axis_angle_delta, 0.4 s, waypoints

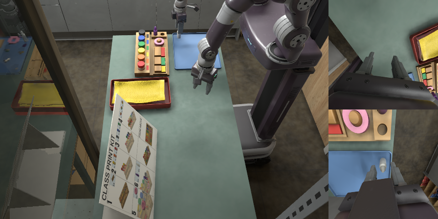R 404 -308 67, 1 0 -100, 11 -99 0, 42. L 379 221 171, -1 0 -100, 78 -63 -1, 50. Base. Camera 620 1000 1120, -6 -58 -81, -99 10 0

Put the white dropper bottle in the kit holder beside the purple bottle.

right position: -0.1 0.0 -2.4; rotation: 0.08 0.39 0.92 0.1; gripper: 3.9
left position: 0.0 0.0 0.0
base: 0.0 0.0 0.0
